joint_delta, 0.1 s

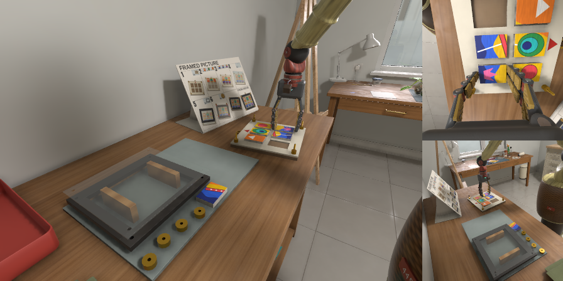R joints 54 33 28 77 0 42 47, 414 -527 880, 0 1 -100, 98 -20 0, 73. Torso joints 249. Base. Camera 490 336 1218, 24 -86 -44, -97 -26 -1

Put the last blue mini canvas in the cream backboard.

R498476491509500524498500 B500500500
